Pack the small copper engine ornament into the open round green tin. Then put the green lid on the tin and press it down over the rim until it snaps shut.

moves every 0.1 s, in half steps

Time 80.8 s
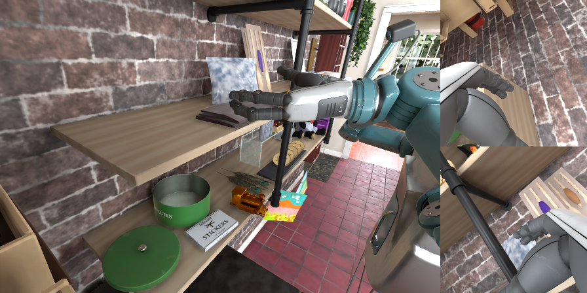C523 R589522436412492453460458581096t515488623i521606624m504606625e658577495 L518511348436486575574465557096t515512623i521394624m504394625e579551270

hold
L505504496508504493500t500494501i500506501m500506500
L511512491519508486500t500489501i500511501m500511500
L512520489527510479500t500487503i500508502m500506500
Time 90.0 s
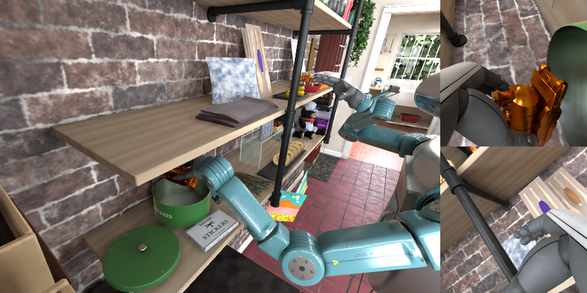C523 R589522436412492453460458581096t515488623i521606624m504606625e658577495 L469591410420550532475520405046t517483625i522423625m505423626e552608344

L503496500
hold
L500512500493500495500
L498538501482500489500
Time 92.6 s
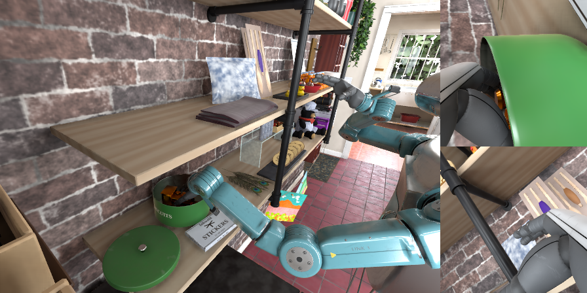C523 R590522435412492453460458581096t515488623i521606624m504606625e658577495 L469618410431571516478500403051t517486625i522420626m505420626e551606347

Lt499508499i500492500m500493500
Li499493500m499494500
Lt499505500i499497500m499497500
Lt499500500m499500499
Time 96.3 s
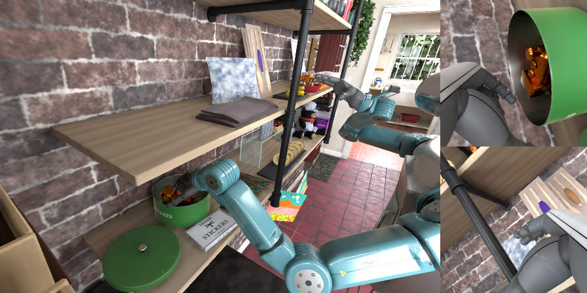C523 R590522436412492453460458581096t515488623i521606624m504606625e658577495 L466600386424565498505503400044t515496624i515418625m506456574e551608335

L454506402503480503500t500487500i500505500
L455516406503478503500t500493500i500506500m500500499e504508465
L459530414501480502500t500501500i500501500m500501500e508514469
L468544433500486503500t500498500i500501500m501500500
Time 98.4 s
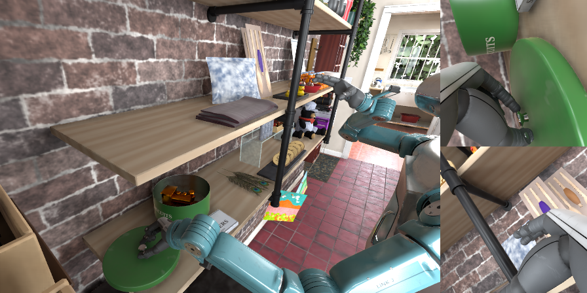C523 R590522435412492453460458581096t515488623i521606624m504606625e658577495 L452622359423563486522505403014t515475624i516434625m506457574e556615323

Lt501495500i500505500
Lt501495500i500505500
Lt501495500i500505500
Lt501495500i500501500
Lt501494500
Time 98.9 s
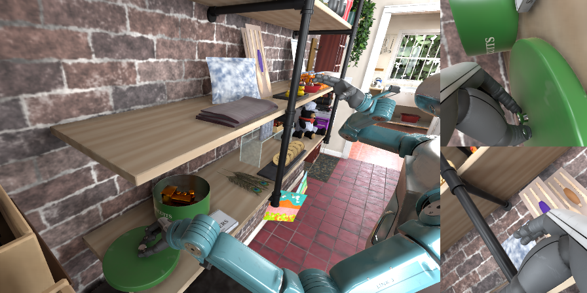C523 R590522436412492453460458581096t515488623i521606624m504606625e658577495 L452623359424563486522505403008t514470625i515438626m506457574e556615323

Lt501495498i501506498
Lt502492497i502512496m500500497
Lt502489496i502516495
Lt502492498i501510497m500500497
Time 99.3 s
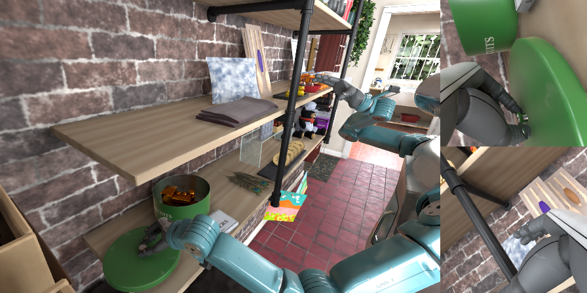C523 R589522436412492453460458581096t515488623i521606624m504606625e658577495 L452623359424563485522504403006t514469624i516441625m506456572e556615323

Lt502494499i501506499m500500497
Lt502493498i501506498m500500497
Lt503492498m500500497
L500494500t502494499i500505499m500500497
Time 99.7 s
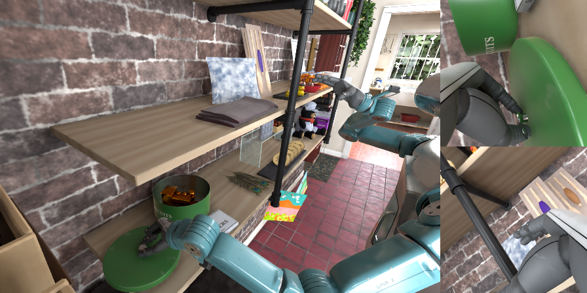C523 R589522436412492453460458581096t515488623i521606624m504606625e658577495 L452623359424563486522505403006t514469624i516441625m506456568e556615323

L499478496500502500500m500500497
L498458494t502494499m500500497
L496438493501506502500m500499498
L498424494501510502500t500494498i501505498
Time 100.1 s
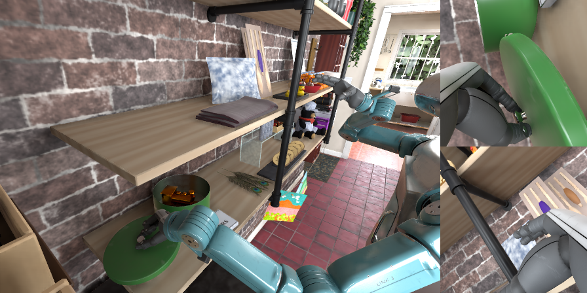C523 R589522436412492453460458581096t515488623i521606624m504606625e658577495 L451613358423562488519505402005t516468624i516442626m507456565e553612323

L499412493503512503500t500493498i501506498m500500499
L504412502504514505500t500493498i501507498m500500499
L513426521502516506500t500493498i501507498m500500498
L521446545503514503500t500492497i501507497
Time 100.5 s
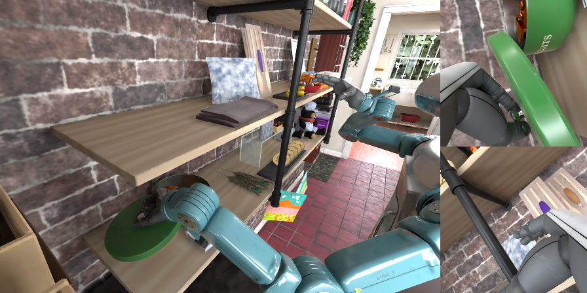C523 R589522435412492453460458581096t515488623i521606624m504606625e658577495 L452597359420560496510507401001t516466624i516444625m507455564e549604322

L531472569501510502500t500490497i501508497
L537494582501508502500
L538502586501508502500i501508497e509520540
L537502585503506503500t500491497
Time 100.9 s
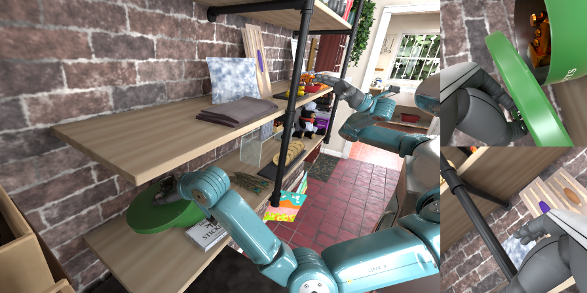C523 R589522435412492453460458581096t515488623i521606624m504606625e658577495 L460594378419559503503508400000t516465623i516445624m507455563e549605329

L537502585503506503500
L538504583501506502500
L537502582501506502500
L536500578501506502500
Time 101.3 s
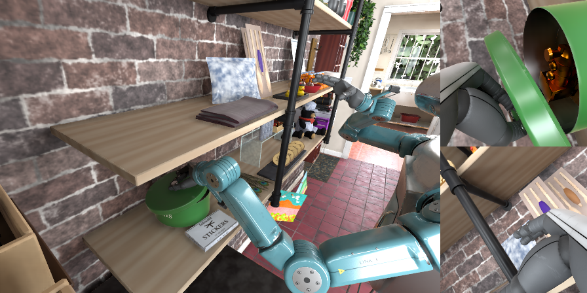C523 R589522436412492453460458581096t515488623i521606624m504606625e658577495 L467595396419558507498509400000t515464623i516445624m507455563e551608337

L532500567501506502500
L525500556501506502500
L518500542
L515500532
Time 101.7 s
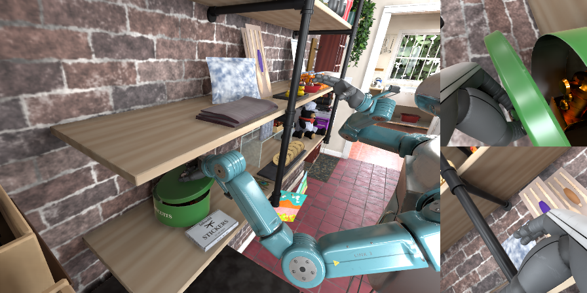C523 R589522436412492453460458581096t515488623i521606624m504606625e658577495 L471595406418557509495510401000t515464623i516445624m507455563e552609343

L507500517500502500500
L502500506
hold
hold
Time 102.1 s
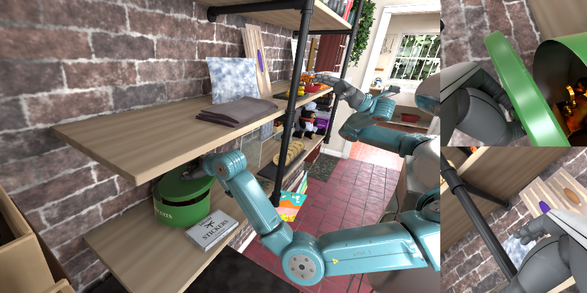C523 R589522435412492453460458581096t515488623i521606624m504606625e658577495 L472595409418557510494510401000t515464623i516445624m507455563e553609345

L494504500498502507500
L487508501498506513500
L483512502496508517500
L483510502497508518500
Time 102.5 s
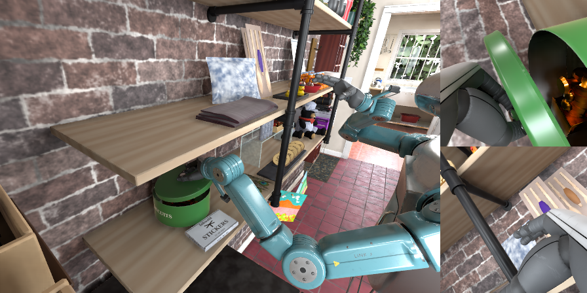C523 R589522435412492453460458581096t515488623i521606624m504606625e658577495 L469596409414549512489507401000t515464623i516445624m507455563e553610343

L484510503497508518500
L484510503498508515500
L489506502498504510500
hold
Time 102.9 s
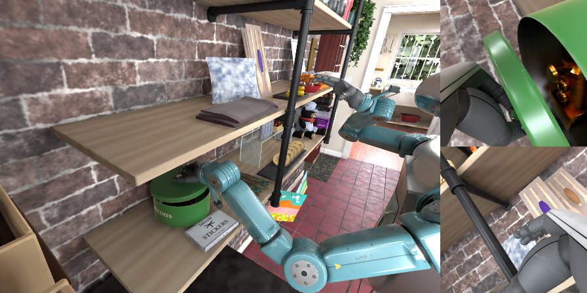C523 R589522436412492453460458581096t515488623i521606624m504606625e658577495 L466598410410542515485504401000t515464623i516445624m507455563e553611342

hold
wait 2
L500506500
L500514500
L501518502501500502500
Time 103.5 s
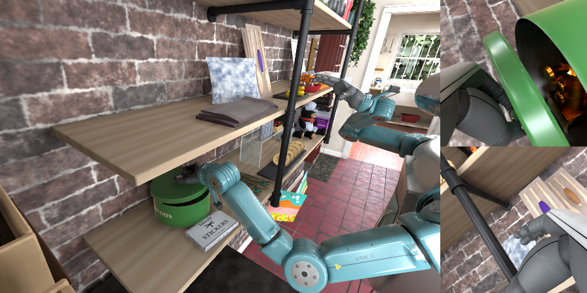C523 R589522436412492453460458581096t515488623i521606624m504606625e658577495 L466599410410542515485504401000t515464623i516445624m507455563e554612342

L503518500
L506512500
L508506501
L510508502498500501500
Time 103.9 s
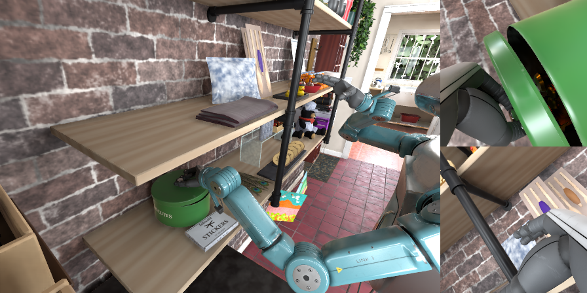C523 R589522436412492453460458581096t515488623i521606624m504606625e658577495 L467602410410541515485504401000t515464623i516445624m507455563e555614341

L507510502497500505500
L503512500499500508500
L503512500499500508500
L503510500498500507500
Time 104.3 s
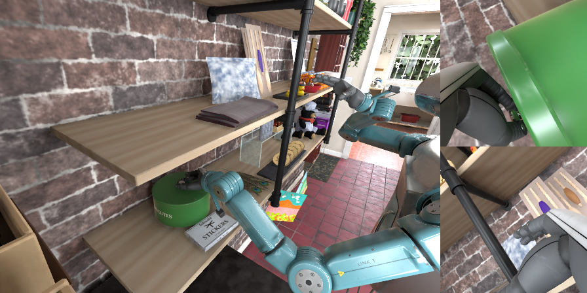C523 R589522436412492453460458581096t515488623i521606624m504606625e658577495 L468604410408537515485503401000t515464623i516445624m507455563e557617340

L501506502498500507500
L500504500
hold
hold
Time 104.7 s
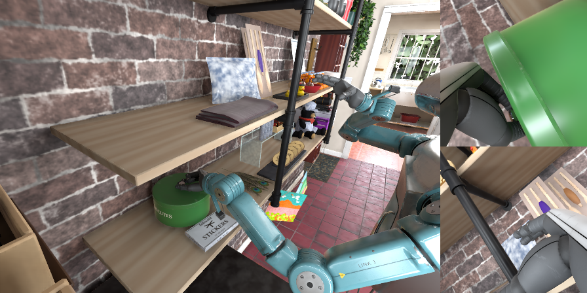C523 R589522436412492453460458581096t515488623i521606624m504606625e658577495 L468605410407534515485501401000t515464623i516445624m507455563e557618339

L500510500
L502518499
L502524499
L501530502
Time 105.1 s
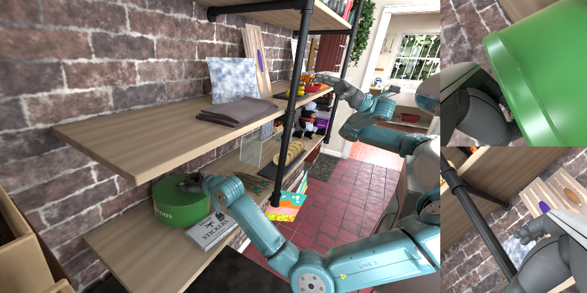C523 R590522435412492453460458581096t515488623i521606624m504606625e658577495 L468606410406532515485502401000t515464623i516445624m507455563e558618339

L501536502
L501542502
hold
hold
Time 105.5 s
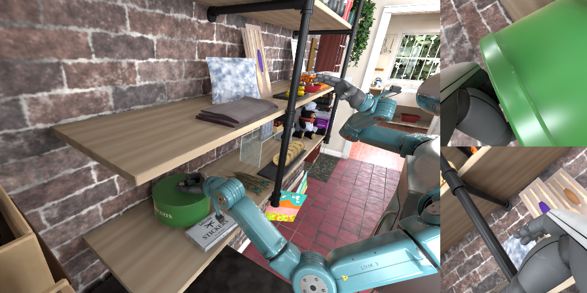C523 R590522435412492453460458581096t515488623i521606624m504606625e658577495 L468606410406530515485503401000t514464623i516445624m507455563e559619339

hold
L500526503t501496499i501505499
L500512503t501500500i500501500
L500506503t500501500i500499500
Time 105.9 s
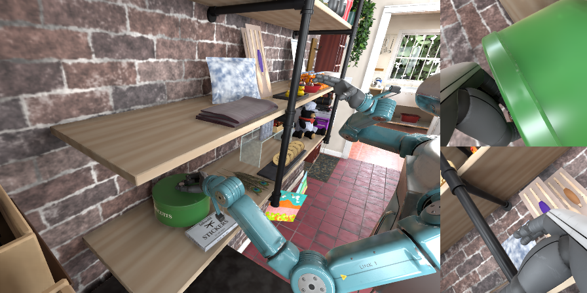C523 R590522435412492453460458581096t515488623i521606624m504606625e658577495 L468606410406532515485502401000t514464623i516445624m507455563e558619339

L501502502t500501500i500497500
L501500502t500502500
L501500502t500503500i500496500
L501498502t500511500i499486501m500500502
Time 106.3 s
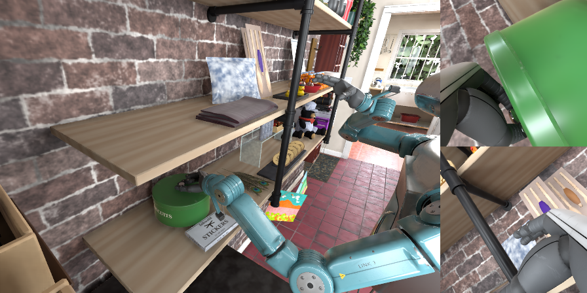C523 R589522435412492453460458581096t515488623i521606624m504606625e658577495 L468606410407534514485501401002t514467623i517444624m507455563e558618339

Lt501518501i499476501m500501507
Lt501520501i499470500m500500505
L500496500t501515501i500482500m500500506
L506488498i500494500m500500505
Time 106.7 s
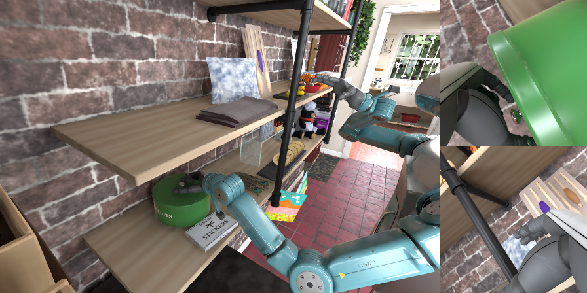C523 R589522435412492453460458581096t515488623i521606624m504606625e658577495 L469605410407534515485501401038t515488624i515414625m507456570e557618340

L512478495t500504500m500501505
L519470491i500502501
L529466485
L545470466
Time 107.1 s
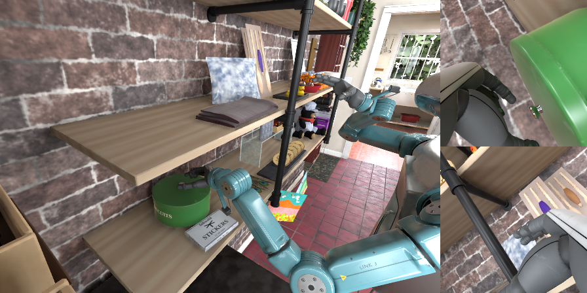C523 R589522436412492453460458581096t515488623i521606624m504606625e658577495 L473599408407534514485501401040t515491624i515415625m507457574e557618338

L557478450
L560484445
L555488447
L546492455
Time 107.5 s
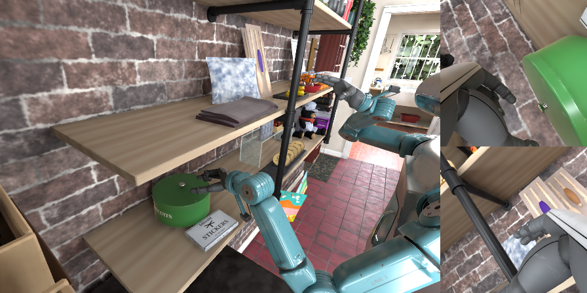C523 R589522436412492453460458581096t515488623i521606624m504606625e658577495 L486595397407534514485501401040t515491624i515416626m507457574e561623329

L538494464
L521496479
hold
hold
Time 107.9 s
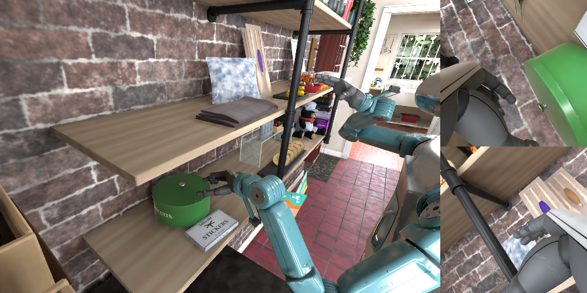C523 R590522435412492453460458581096t515488623i521606624m504606625e658577495 L490594393407534515485501401040t515491624i515416626m507457574e563625325

hold
hold
hold
hold
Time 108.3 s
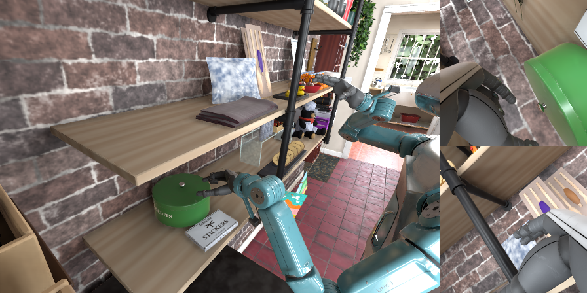C523 R589522436412492453460458581096t515488623i521606624m504606625e658577495 L490594393407534514485501401040t515491624i515416626m507457574e563625325

hold
hold
hold
hold
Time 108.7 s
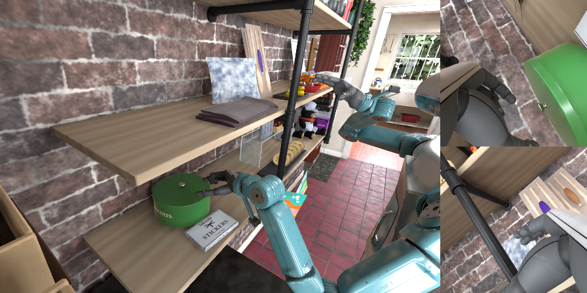C523 R589522435412492453460458581096t515488623i521606624m504606625e658577495 L490594393407534514485501401040t515491624i515416626m507457574e563625325

done
